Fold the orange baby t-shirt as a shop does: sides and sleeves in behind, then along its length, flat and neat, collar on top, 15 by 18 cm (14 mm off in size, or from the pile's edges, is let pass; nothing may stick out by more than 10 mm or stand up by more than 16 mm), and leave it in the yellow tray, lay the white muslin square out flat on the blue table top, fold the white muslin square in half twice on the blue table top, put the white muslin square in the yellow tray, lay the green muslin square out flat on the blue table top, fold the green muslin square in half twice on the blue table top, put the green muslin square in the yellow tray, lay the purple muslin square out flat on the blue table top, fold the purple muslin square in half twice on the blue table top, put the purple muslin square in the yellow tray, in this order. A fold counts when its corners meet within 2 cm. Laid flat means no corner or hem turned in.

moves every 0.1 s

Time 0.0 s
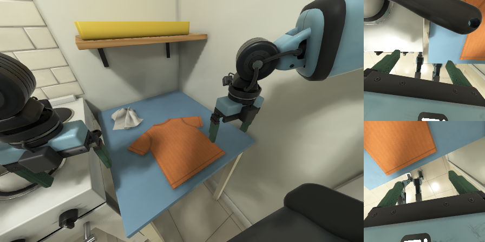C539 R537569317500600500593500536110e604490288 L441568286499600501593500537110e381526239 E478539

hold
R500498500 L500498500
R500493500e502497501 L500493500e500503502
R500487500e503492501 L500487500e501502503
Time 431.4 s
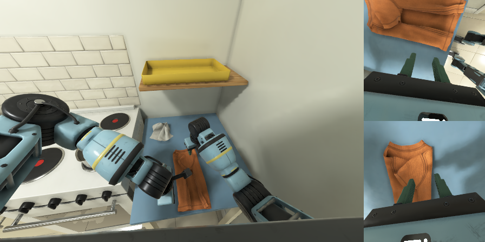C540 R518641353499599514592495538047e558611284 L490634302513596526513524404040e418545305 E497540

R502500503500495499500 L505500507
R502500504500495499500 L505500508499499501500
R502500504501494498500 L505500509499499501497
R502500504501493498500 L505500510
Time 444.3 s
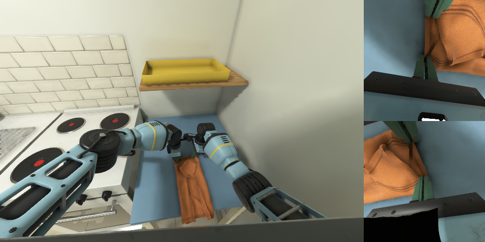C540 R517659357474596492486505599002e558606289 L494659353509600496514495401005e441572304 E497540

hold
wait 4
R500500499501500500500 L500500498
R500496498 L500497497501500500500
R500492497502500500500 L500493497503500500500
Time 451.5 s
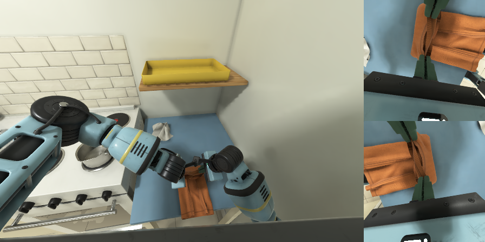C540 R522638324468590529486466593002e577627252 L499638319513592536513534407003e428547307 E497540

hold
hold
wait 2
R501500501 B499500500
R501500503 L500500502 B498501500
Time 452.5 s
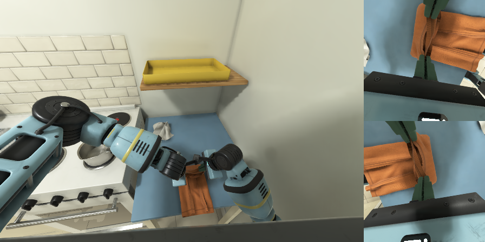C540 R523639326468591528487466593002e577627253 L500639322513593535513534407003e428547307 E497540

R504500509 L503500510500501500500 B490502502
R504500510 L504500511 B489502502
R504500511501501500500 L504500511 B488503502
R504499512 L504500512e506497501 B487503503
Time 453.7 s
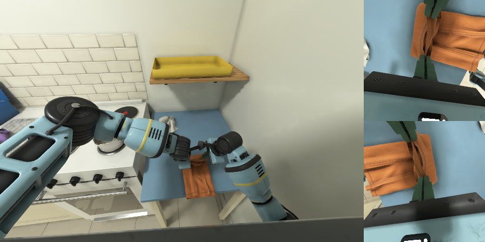C540 R529639343469591529489466593002e578622264 L506639339513593535510534407003e434548307 E497540

R506500515 L505499515 B484503503
R506500515501501500500 L506500515 B485503503
R506500515e497497507 L506501516 B485504503
R506500514 L506500515500501500500 B486504503
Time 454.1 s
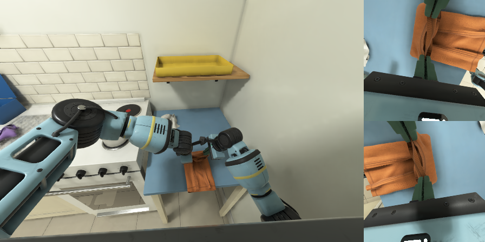C540 R531639348469590530490466593002e577620268 L508638345514593535509534406003e437550307 E497540

R504500512 L504500512 B487503503
R504500511500501500500 L504500512 B487503503
R505500511 L505500512e507501500 B488503502
R504500510 L504499510e507500500 B490502502
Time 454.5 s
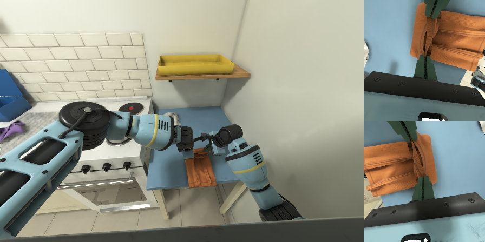C540 R534638354469590530491466594002e577619271 L511638351514593535509534406003e440551307 E497540

R503500508 L503500509e505501500 B491502502
R503500508 L503501508500501500500e504502499 B492502502
R503501506 L502500506 B494502501
R502499504 L502499505 B496501501
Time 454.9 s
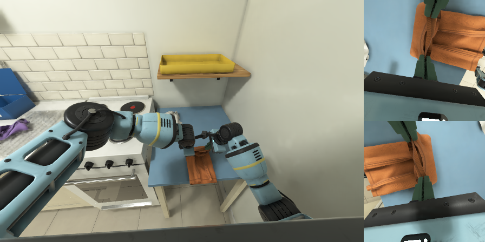C540 R535638358469590530491466593002e577617274 L512638354514593535508534406003e442552307 E497540

R501501502 B497500500
R501500502500501500500 L501501502
hold
hold
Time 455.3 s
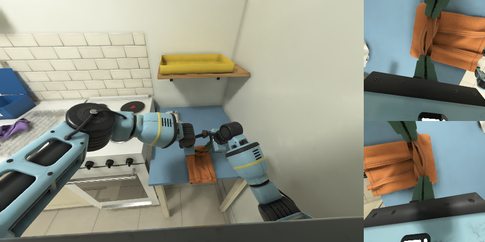C540 R535638358470590531492466594002e577617274 L512638355514593535508534406003e443552307 E497540

hold
hold
hold
R501502496501500500500 L501502496502500500500
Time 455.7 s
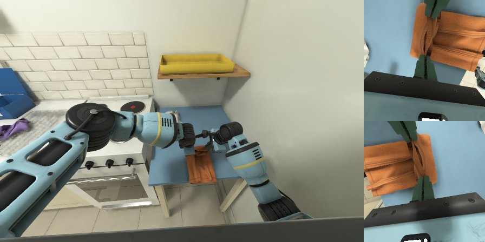C540 R535638358470590530492466594002e577617274 L512638355514593535508534406003e443552307 E497540

R501504492503500500500 L501504492503500499500
R502506489505500500500 L502505489504500499500
R503507487506500501500 L502506487506500500500
R503508485506500501500 L502508484507500500500
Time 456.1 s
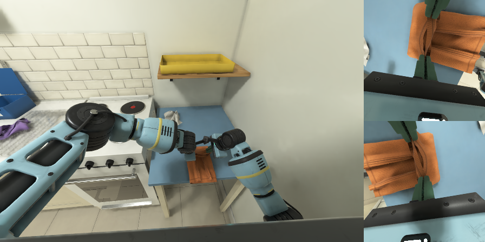C540 R536641353469588537492459591002e580621267 L513641350515590542508541409003e442552307 E497540

R503508483507500501500 L502508483508501499500
R502509482509500500500 L502508481509501499500
R503509480510500500500 L503509479509501499500e503506499
R502508478510500501500 L503509478510501499500
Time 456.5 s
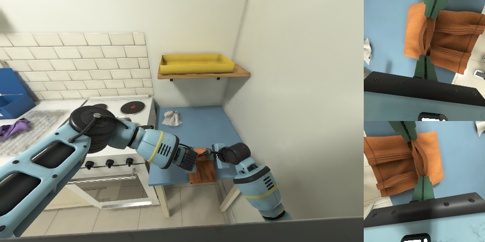C540 R537645345468582548492447585002e584625254 L514645342517583553507552415003e442554307 E497540

R503508478511500502500 L502507478512501499500
R503509477512499502500e508506456 L501508476512501499500
R502507477512499502500 L502507477512502499500
R502507478512500502500 L502507478512502500500e505523496
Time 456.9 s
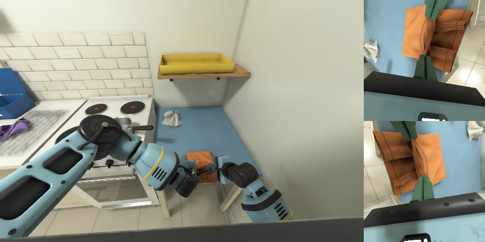C540 R538648336466573559493435576002e588627235 L515648333519574564507564424003e444561306 E497540

R502507479512500501500 L502506479512501500500e502529494
R502508480511499501500 L502507480511501499500e499533492
R502507482510499501500 L502507482510501499500e498532490
R502506484509499501500 L502507484509501500500e498530489
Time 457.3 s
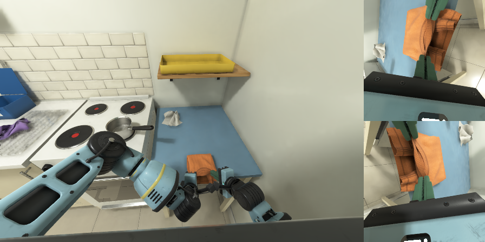C540 R539651327464561571494423563002e590626220 L516651324521561576506577436003e444574303 E497540

R501506486508500501500 L501506486509501500500e498528489
R501506488506500501500 L500506489507501500500e498524491
R501505491505500501500 L500505491506501500500e499518493
R500503495 L500503495e500510495
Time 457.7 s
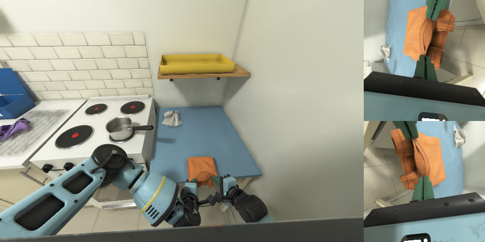C540 R539653322463554576495417556002e591624210 L516653319522554581505583444003e443584299 E497540

hold
R500500500
R500501500500500500500
hold
hold
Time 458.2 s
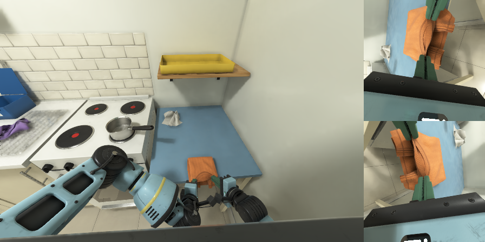C540 R539653322463553576495417556002e591624210 L516653319522554581505583444003e443585299 E497540

hold
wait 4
R499496501499500500500 L499496501498500500500
R499493503497500500500 L498492503497499500500
R498490505495500499500 L498490505496499501500
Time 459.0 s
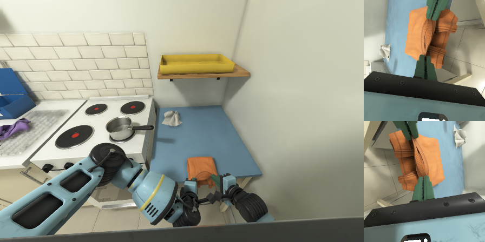C540 R539651323463556574495419558002e591624211 L516651320522556580505581442003e442583300 E497540

R497489506494500499500 L498490505494499501500
R497487506494500499500 L497487507493499500500
R497487507493501499500 L497486508493498500500
R497486509493501499500 L497486508493498501500
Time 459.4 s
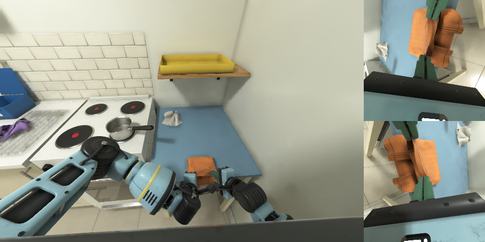C540 R538646325464562570494424565002e590626218 L515646322520563575506576435003e438578302 E497540

R497485510492500499500 L497486510493499501500
R498484512492500499500e493505529 L498485512492499501500
R498484514492501499500 L498484513492498501500e494480506
R498484515492501499500 L498484515492498501500e494480506
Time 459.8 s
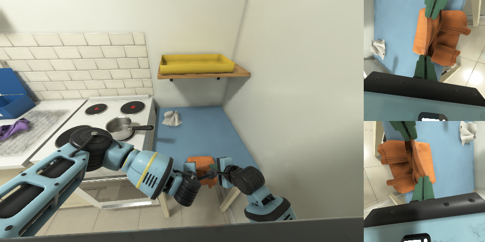C540 R537639331466571561494433574002e587628230 L513639328517572567507567426003e435571304 E497540

R498484517492500499500 L498484517492499501500e493481505
R498485518492500499500 L498486518491499501500e494483504
R499484520492501498500 L498485520492499500500
R498485520492501498500 L499485520492499500500
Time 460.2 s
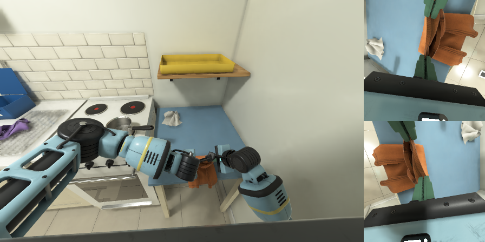C540 R536633338467578554493441581002e584627247 L513633334516579559507559419003e432563306 E497540

R498487520492500499500 L498486520492499501500
R498487520492500500500 L498487520492499501500
R499488520492500499500 L498488520491499501500
R499489519492500499500 L499489520491499501500
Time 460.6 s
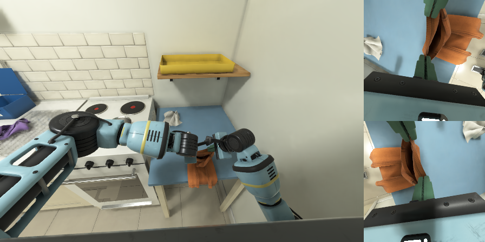C540 R535628346469584544492451587002e581622263 L512627343514586549507548413003e432558307 E497540

R498489519492500499500 L499490519492499500500
R498490518493500500500 L498491518493499500500
R498491517493500500500 L498491518494500501500
R499491516494500499500 L499491516495500501500
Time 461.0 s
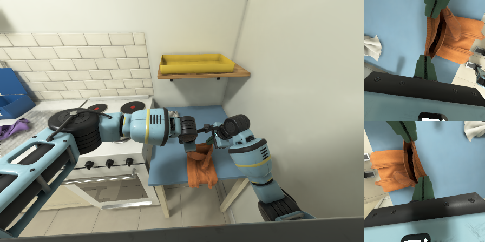C540 R535623354469589534492462592002e577616275 L512623351513591539508539408003e433556307 E497540

R499491515496500499500 L499492515495499501500
R499493513497500500500 L498493513496499501500e506494500
R499494512497500500500 L499494512497500500500
R499494511497500500500 L499494510497500500500
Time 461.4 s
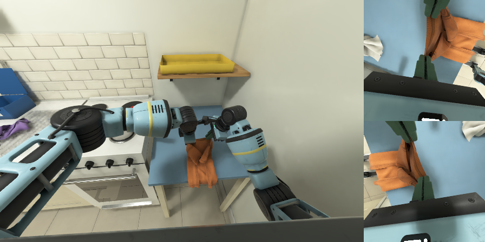C540 R534620361470591529492467594002e575611283 L511620357512594533508532406003e436554307 E497540

R499496508 L499496508
R499498504499500500500 L499498505
hold
hold
hold
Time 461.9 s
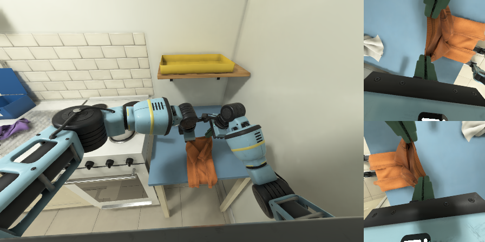C540 R534619362470591527492469595002e574609286 L511619359511594532508531405003e437554307 E497540

L500500500
hold
R500501503 L500501503
R500503509 L499503509
R499506515501500500500 L499506515
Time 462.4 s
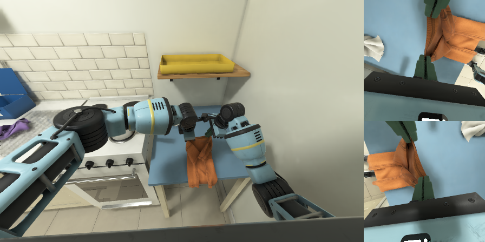C540 R534620364470591527492469595002e574608286 L511620361511594532508531405003e438554307 E497540

R498508520502500500500 L498508520501500500500
R498510523502500500500e492494507 L498511522503500501500
R498512524503500500500 L498512524504500501500
R498513523504500500500 L498513523504500500500
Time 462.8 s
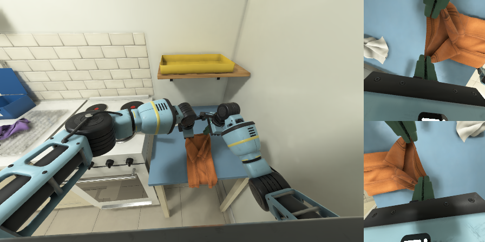C540 R533624373469590530491466594002e571606290 L510624370511593535508534406003e443558307 E497540

R498514521505500500500 L498514522504500500500
R498513519505501500500 L498513519504500500500
R499511515504501500500 L498512515504500500500
R500507510503500500500 L499507510504500500500
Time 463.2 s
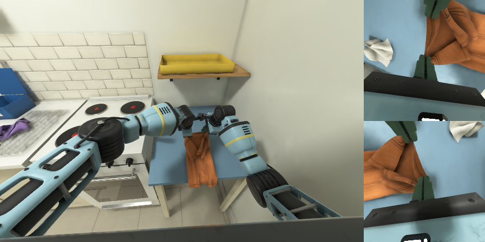C540 R532629381469588535492461592002e569604291 L509629378511591540508539408003e448563306 E497540

R500504504
L500501500
hold
hold
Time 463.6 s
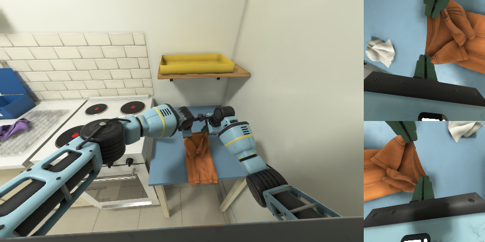C540 R532630383469588536492459591002e569604291 L509630379511590542508541409003e448563305 E497540

hold
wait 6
R499500498 L499500499 B502500500
R499500496 L499500497 B504499499
R498500496 L498500495 B505498499
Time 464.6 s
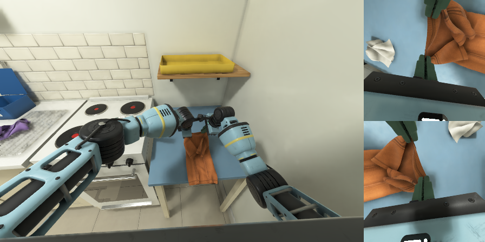C540 R532630382469588537492459591002e570605291 L509630379511590542508541409003e447563306 E497540

R498500495 L497500494 B506498499
R497500493 L497500492e492494502 B508498498
R496500491 L496500491499499500500e492494502 B509498498
R495501490500499500500 L495500491 B510498498
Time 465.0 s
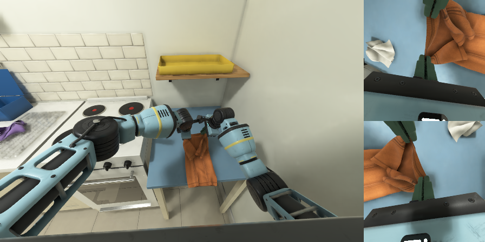C540 R530630379469588537492459591002e570607289 L507630375510590542508541409003e444561306 E497540

R495501489 L495501489 B511497498
R495499488 L495499487 B513496497
R495500487 L495500486500499500500 B514496497
R494501487500499500500 L494501486 B514496497
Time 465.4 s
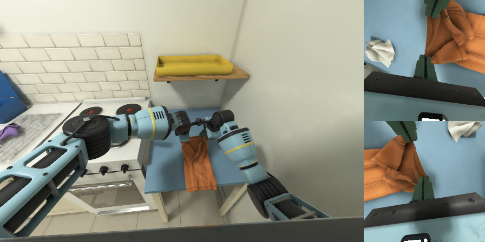C540 R528630373469588536491459591002e570610286 L505630370510590542509541409003e437560307 E497540

R493501486 L493500486 B515496497
R494500485 L493499485 B515496497
R494500485 L494500484 B516496497
R494500485 L494501484500499500500 B516496497
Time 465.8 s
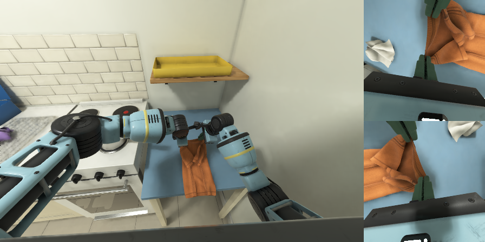C540 R526630367469588536490459591002e570613282 L502630363510590542510541409003e431559307 E497540

R493500484500499500500 L494500484 B516496497
R493500484 L494500484 B516496496
R493500484499499500500 L493499484499499500500e490494500 B516496496
R494500485 L494500484 B516496497
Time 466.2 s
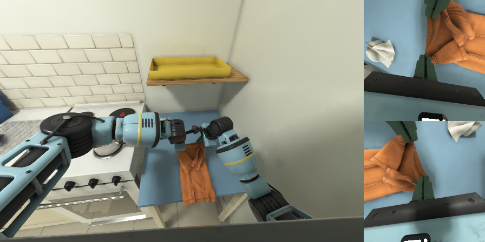C540 R523630360468588536489459591002e570616278 L500630356510590542511541409003e426558306 E497540

R494500486500499500500e496507491 L494500485 B515496497
R494500486 L494500485500499501500 B515496497
R494499487 L495500486 B514496497
R495500488 L495500487 B513496498
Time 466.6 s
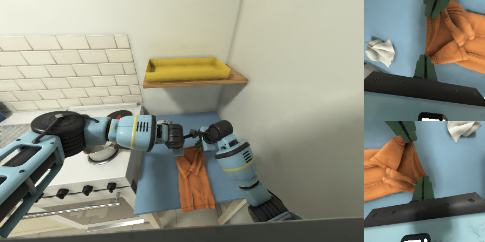C540 R520630354468588536489459591002e569618274 L497630350508590542512541409003e423557306 E497540

R496500489500499500500 L495500488 B511497498
R496500489 L496500489 B510498498
R496500490 L496500490 B510498498
R496500492 L497500492 B509498498
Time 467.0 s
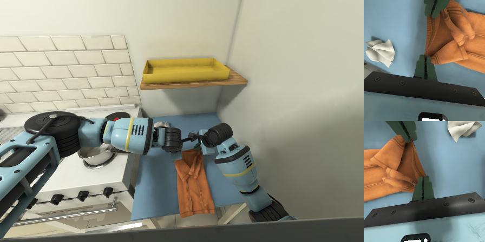C540 R519630350468588535488459590002e569620272 L496630346508590542512541409003e420557306 E497540

R497500494 L498500494500499500500 B507498498
R499500495 L498500495 B505498499
R499500496 L499500495 B503499499
R499500497 B502499500
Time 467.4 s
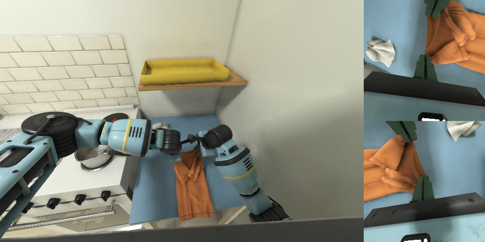C540 R518630347468588535488459590002e569621270 L494630343508590542513541410003e419557305 E497540

L499500499
hold
L500500500
hold
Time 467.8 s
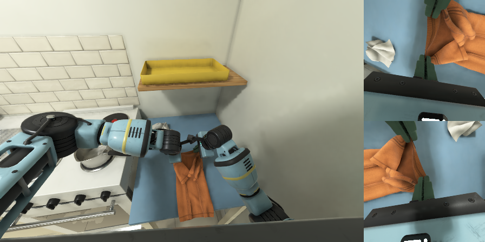C540 R517630347468588535488459590002e569621270 L494630343508590542513541410003e418557305 E497540

hold
R499503503498500500500 L499503503498500500500
R499505506495500500500 L499505506495500499500
R498508509493500499500 L498508509493500499500
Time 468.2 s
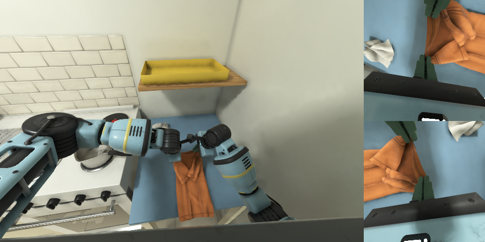C540 R517631348468589532488462592002e568620272 L494631344508592539513538408003e419557305 E497540

R498509511492500499500 L497509511492500499500
R497512512492500499500 L498511511492500498500
R498513512491500499500 L498513512491500498500
R498515513490499499500 L498516513491500499500
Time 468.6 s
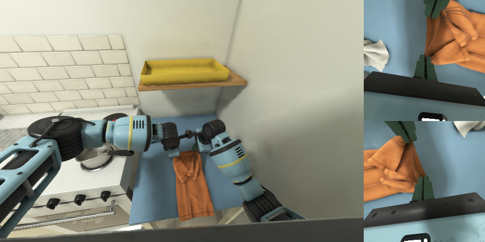C540 R516636353469593521487474596002e565616278 L493636349510596527513526404003e420561305 E497540

R498515514491500499500 L498516514491500499500
R498517514491500498500 L497518514491500499500
R497518514491500498500 L497518514491500499500
R498519514492500499500 L497519513492500499500
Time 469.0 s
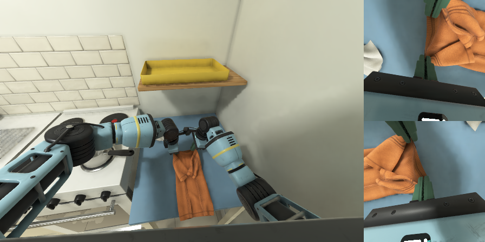C540 R515644359471596507486488598002e560609286 L492644355512598514514512402003e426566305 E497540

R498519512493500499500 L498519512493500499500
R499519509494500499500 L499519511494500499500
R499518508495500499500 L499518509495500499500
R499516507496500499500 L499517506495500499500
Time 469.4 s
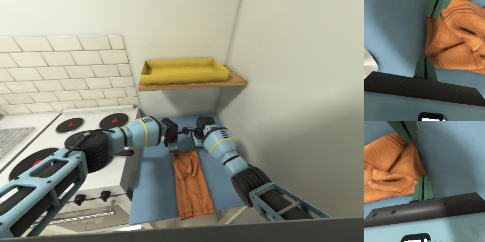C540 R514652364472596498486498599002e556602293 L491652359513599504513502401003e435573303 E497540

R499514505496500499500 L499515505496500499500
R500513504497500500500 L499513504497500500500
R500511503498500500500 L500510503498500500500
L500505502
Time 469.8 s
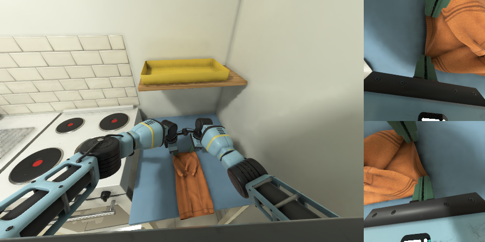C540 R514657366473596493486503599002e553597296 L491657361514599499513497401003e443577302 E497540

R500501500
hold
L500501499
hold
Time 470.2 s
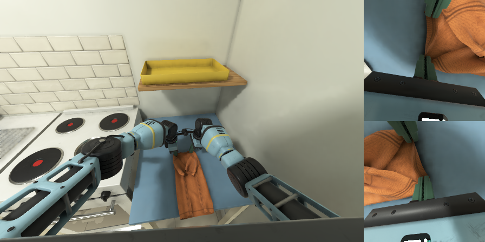C540 R514658366473596493486503599002e553597297 L491658361514599499513497401003e443577302 E497540

hold
hold
R500500501
hold
hold
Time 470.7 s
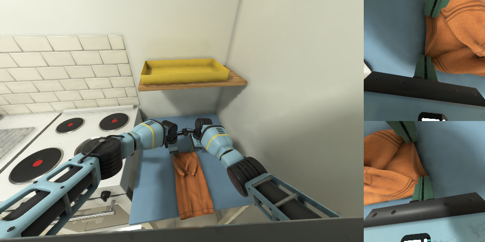C540 R514658366473596493486503599002e553596297 L491658361514599499513497401003e443577302 E497540

R500500500
hold
R500500500499500500510 L500500501500500500510
R500501501499500500506 L500501502500500500505
R500501502500500500507 L500502502499500500504
R500502503 L500502502
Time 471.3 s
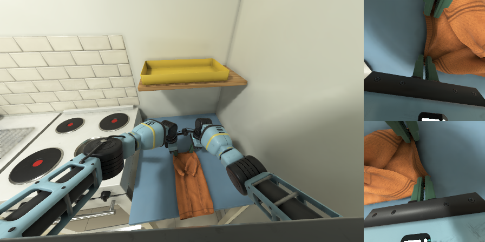C540 R514658366473596492486504599010e552595298 L491658362514599498513496401011e445578302 E497540

R500501503500500500506 L500501502500500500505
R499500502 L499501502
R499500501500500500503 L500500502500500500504
R500499501 L500498501
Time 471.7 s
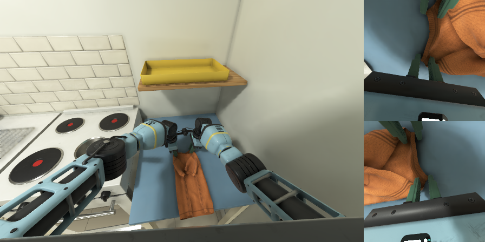C540 R514658367473596492486504599019e551594299 L491659363514599498513496401020e447578301 E497540

R500494501500500500504 L500494500
R500487500 L499488501
R500483500 L500484501501500500504
R501484499 L500482500e487487506
